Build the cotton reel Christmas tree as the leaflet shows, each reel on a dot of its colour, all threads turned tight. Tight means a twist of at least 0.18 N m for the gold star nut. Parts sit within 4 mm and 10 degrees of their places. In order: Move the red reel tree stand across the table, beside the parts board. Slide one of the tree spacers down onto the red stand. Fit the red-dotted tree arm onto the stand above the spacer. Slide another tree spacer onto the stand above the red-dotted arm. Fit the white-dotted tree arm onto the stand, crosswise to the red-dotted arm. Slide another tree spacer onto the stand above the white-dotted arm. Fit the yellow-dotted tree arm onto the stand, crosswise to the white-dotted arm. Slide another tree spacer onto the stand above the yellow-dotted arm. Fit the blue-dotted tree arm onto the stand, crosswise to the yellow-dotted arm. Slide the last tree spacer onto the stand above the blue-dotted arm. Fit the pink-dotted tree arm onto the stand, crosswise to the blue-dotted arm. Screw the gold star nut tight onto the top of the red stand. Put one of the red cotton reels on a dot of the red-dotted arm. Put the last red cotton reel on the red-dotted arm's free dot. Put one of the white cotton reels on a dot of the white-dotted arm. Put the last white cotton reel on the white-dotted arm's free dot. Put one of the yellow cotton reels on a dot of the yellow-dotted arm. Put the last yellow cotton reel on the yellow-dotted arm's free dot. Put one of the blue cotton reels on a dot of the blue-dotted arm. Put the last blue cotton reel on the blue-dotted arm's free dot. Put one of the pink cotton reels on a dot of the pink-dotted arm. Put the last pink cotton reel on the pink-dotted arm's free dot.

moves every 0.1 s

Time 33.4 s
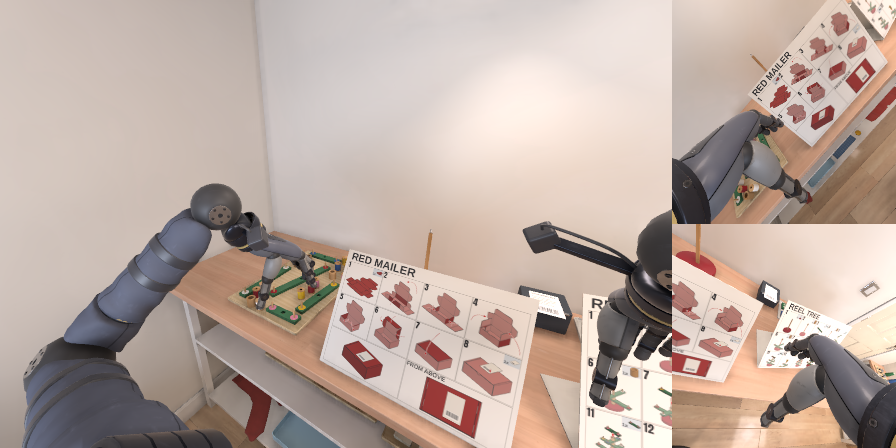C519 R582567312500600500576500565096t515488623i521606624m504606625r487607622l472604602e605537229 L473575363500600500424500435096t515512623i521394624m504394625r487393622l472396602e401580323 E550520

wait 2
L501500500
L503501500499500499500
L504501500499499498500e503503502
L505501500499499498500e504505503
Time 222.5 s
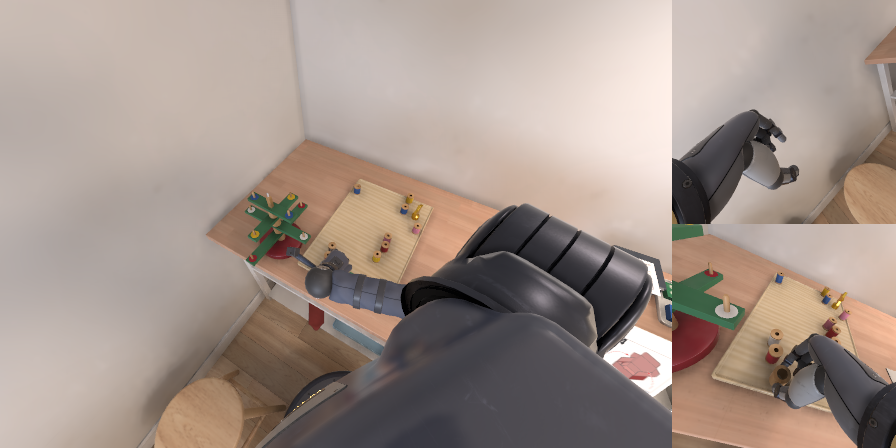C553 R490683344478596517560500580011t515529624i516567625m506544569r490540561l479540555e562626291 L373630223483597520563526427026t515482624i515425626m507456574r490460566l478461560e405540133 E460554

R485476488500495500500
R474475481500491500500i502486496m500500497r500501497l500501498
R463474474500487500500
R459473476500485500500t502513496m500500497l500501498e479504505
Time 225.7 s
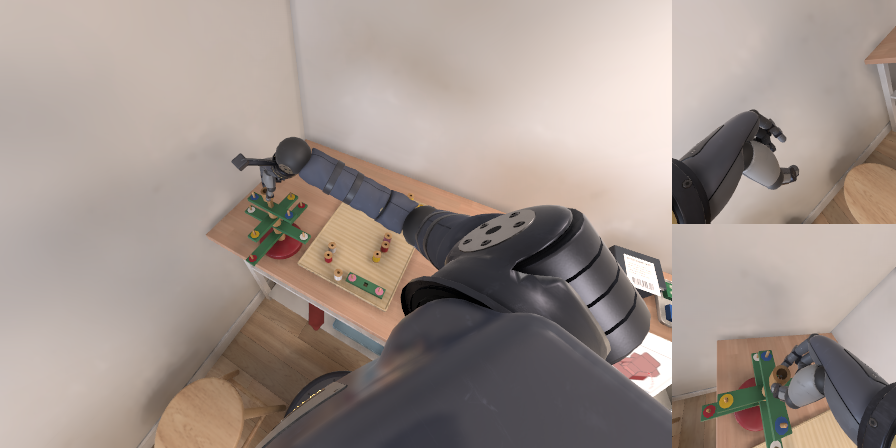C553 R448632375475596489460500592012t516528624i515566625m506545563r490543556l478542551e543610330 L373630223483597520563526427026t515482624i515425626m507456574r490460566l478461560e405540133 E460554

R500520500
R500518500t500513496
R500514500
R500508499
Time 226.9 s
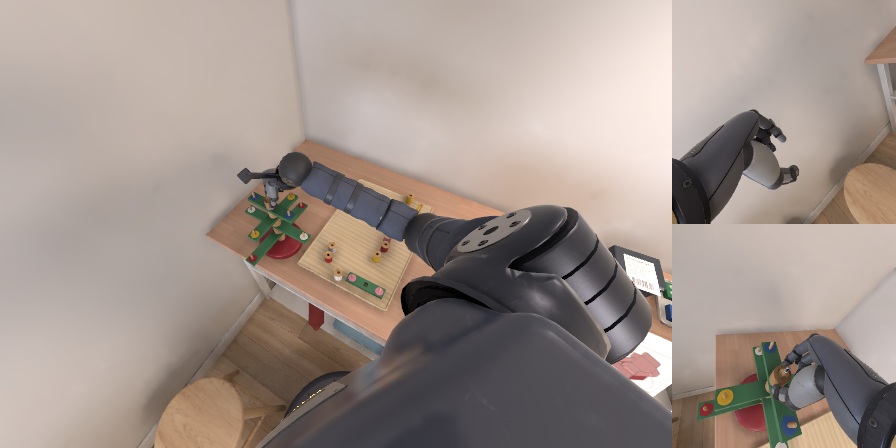C553 R448640375475596489460500592017t515526624i515570625m506545563r490543556l478542551e544612328 L373630223483597520563526427026t515482624i515425626m507456574r490460566l478461560e405540133 E460554

Rt500492500i500506500m500499505r500498504l500498504
R500499500m500498507l500499503
Rm500498508r500498507l501498506
Rm500500506r500500504l501500503
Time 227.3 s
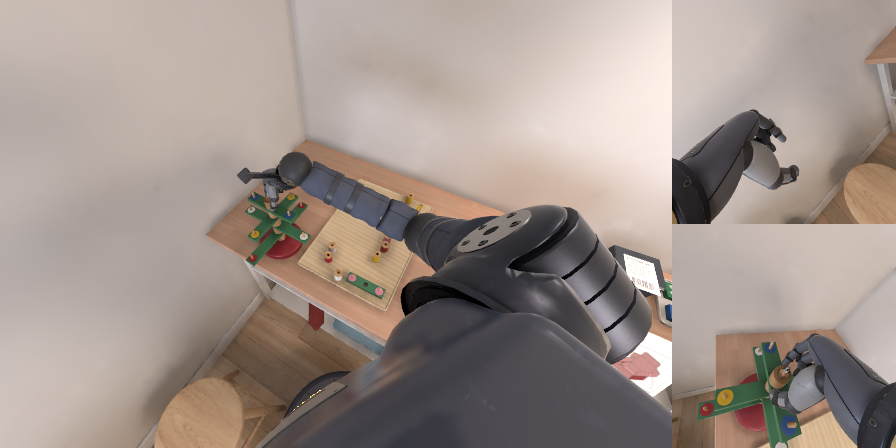C553 R448640375475596489460500592025t515519624i515575625m506542570r490541561l478540556e544612328 L373630223483597520563526427026t515482624i515425626m507456574r490460566l478461560e405540133 E460554

R500499500m500501504r500500504l500500503
R500493500m500501503r500500502l500500502
R501485500r500500502
R503472499500501500500r500500502e502492510
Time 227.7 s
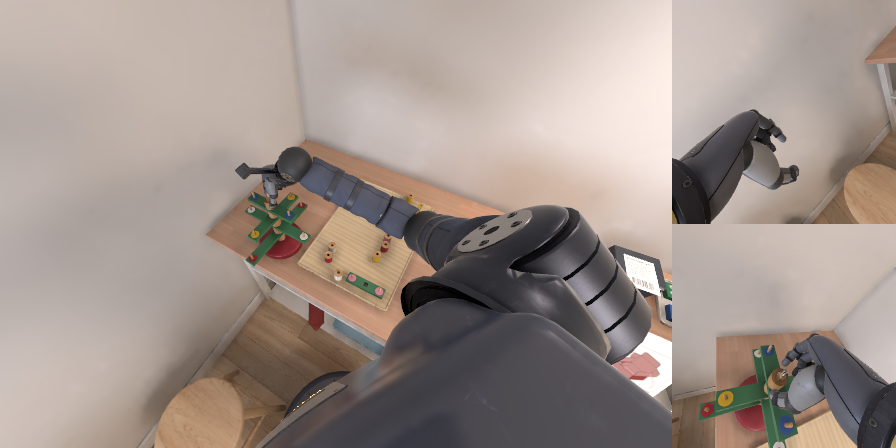C553 R448637375474596489460499592026t515518624i515575625m506543574r490541564l478540558e544611329 L373630223483597520563526427026t515482624i515425626m507456574r490460566l478461560e405540133 E460554

R507460496500503500500l501500501e502489512
R517453490500507499500r500499501
R526453485501512498500r500499501
R533461483501516497500l500499501
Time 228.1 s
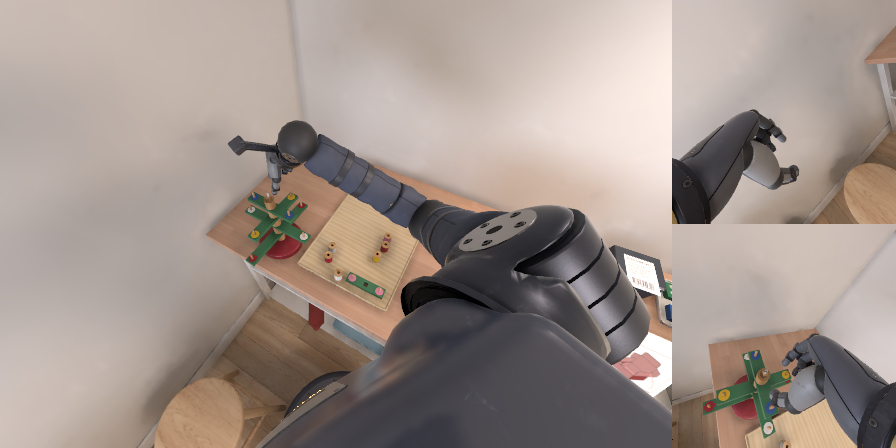C553 R457615370475597494473499596026t515518624i515575625m506543574r490540566l479540559e546607333 L373630223483597520563526427026t515482624i515425626m507456574r490460566l478461560e405540133 E460554

R537471483500519497500
R539484487499523496500
R539494491499525495500
R534504493499522496500
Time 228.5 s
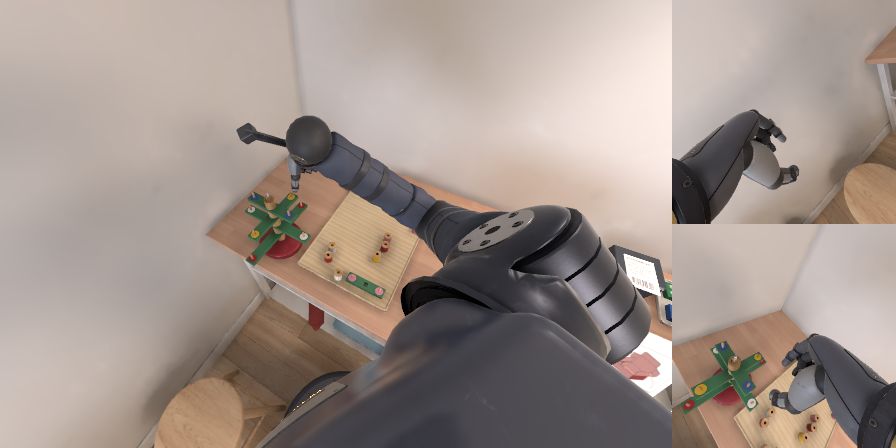C553 R474609366479598502507499600026t515518624i515575625m506543574r490540566l479539560e549607332 L373630223483597520563526427026t515482624i515425626m507456574r490460566l478461560e405540133 E460554

R530512493499518496500e515500497
R530524488499515497500e525500493
R531535483499513498500e530506482
R530543479499511498500e532510473
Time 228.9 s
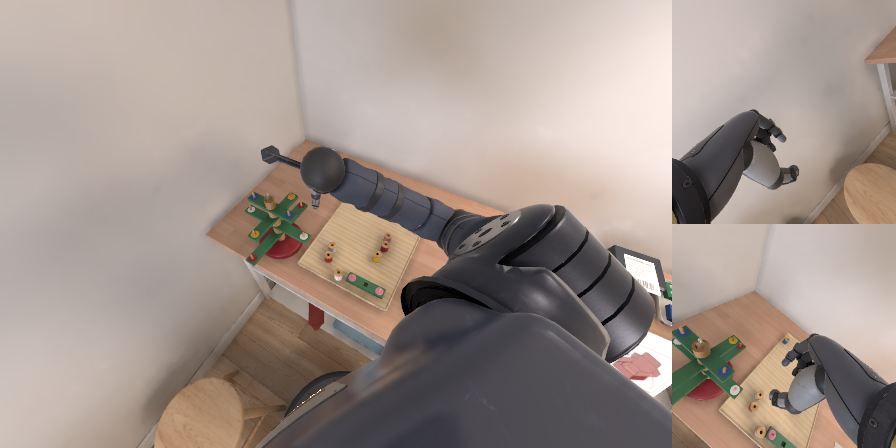C553 R488621360483598505529500596026t515518624i515575625m506543574r490540566l479539560e559609328 L373630223484597520563526427026t515482624i515425626m507456574r490460566l478461560e406540133 E460554

R528546476499508498500e533509470
R527547475500506498500e534506470
R526547475500506499500e532503470
R525548475499505499500e530501470
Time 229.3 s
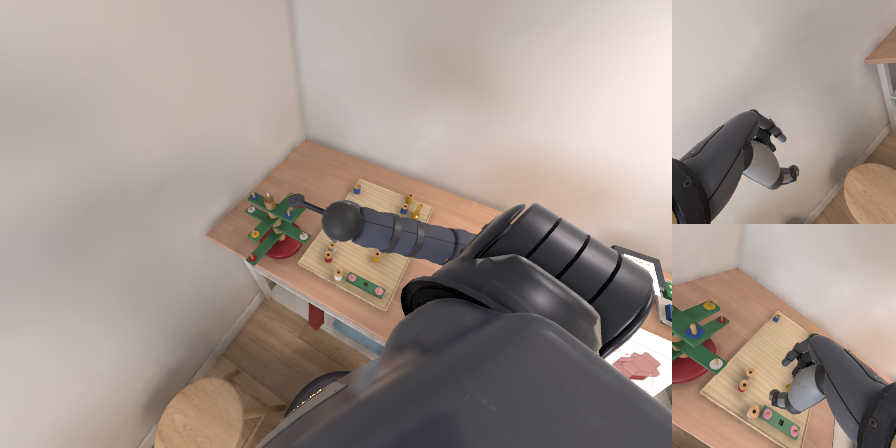C553 R500642349486599506539500592026t515518624i515575625m506543574r490540566l479539560e574612314 L373630223483597520563526427026t515482624i515425626m507456574r490460566l478461560e405540133 E460554

R525548475499504499500e527499471
R525548475500504499500e524498473
R524548475500504499500e520498475
R522548476500504500500e515498476
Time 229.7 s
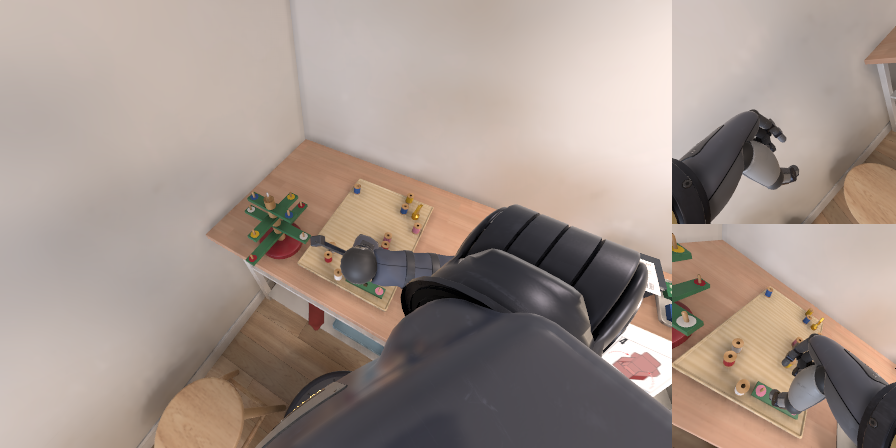C553 R510661339487599507543500590026t515518624i515575625m506543574r490540566l479539560e585611302 L373630223483597520563526427026t515482624i515425626m507456574r490460566l478461560e405540133 E460554

R519545478500503500500e511499478
R515536484500502499500e506501484
R509525490e502502491
R504513495499501500500
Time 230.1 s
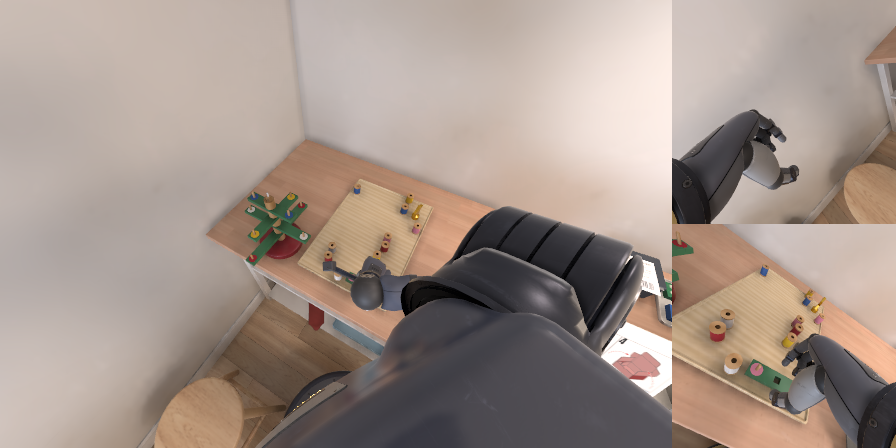C553 R516677332488599507546499589026t515518624i515575625m506543574r490540566l479539560e588611295 L373630223483597520563526427026t515482624i515425626m507456574r490460566l478461560e405540133 E460554

hold
hold
hold
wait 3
R503506502
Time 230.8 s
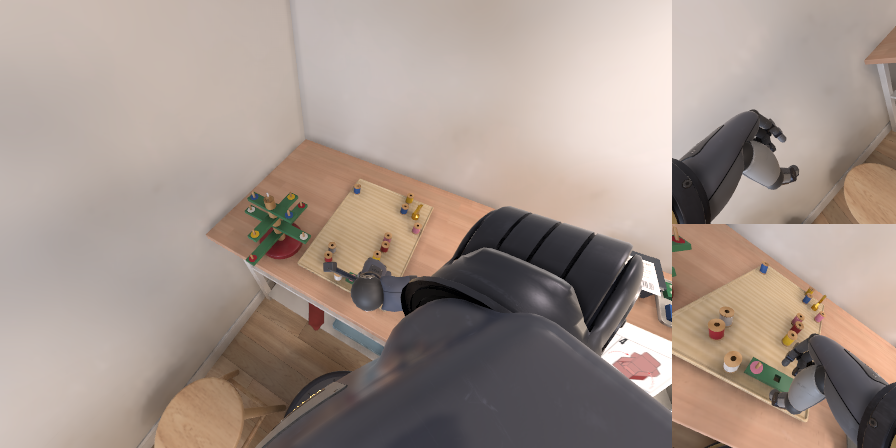C553 R517678332488599506547500588026t515518624i515575625m506543574r490540566l479539560e588611295 L373630223483597520563526427026t515482624i515425626m507456574r490460566l478461560e405540133 E460554

R507512504
R508516504
R506518503
R503516501
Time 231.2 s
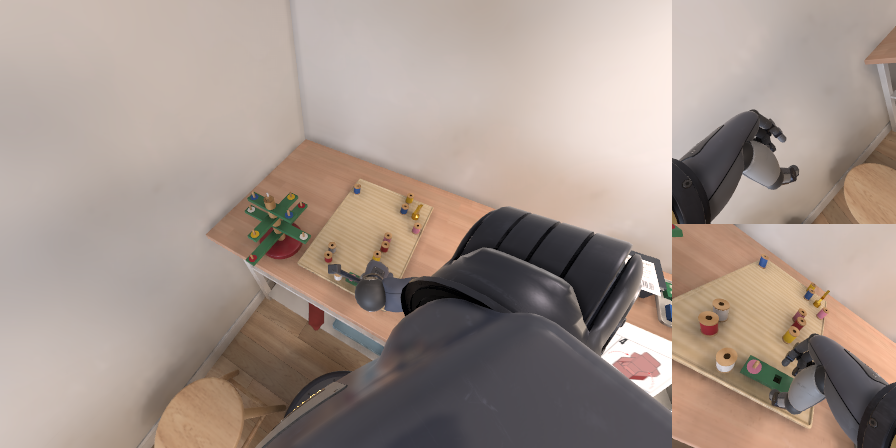C553 R519685333488599506547500588026t515518624i515575625m506543574r490540566l479539560e588611294 L373630223483597520563526427026t515482624i515425626m507456574r490460566l478461560e405540133 E460554

R501511500
R500505500
hold
R500500500
hold
Rt500504500i500496500
